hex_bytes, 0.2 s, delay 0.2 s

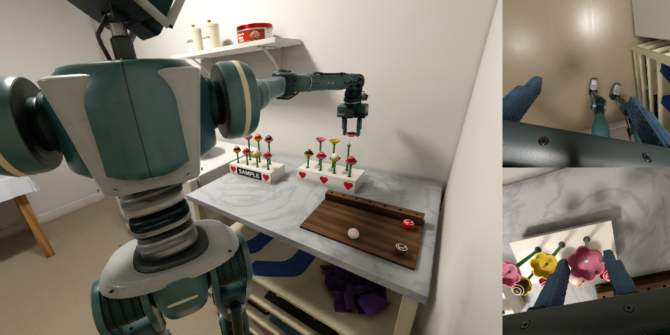R 412 275 982, 8 99 8, 77 -1 -64, 45. L -699 239 779, 0 100 0, 92 0 38, 110. Base. Camera 508, -3 38 92, 100 8 0

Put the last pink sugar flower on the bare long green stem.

8008008008008008009B9800800800800800800000800800800
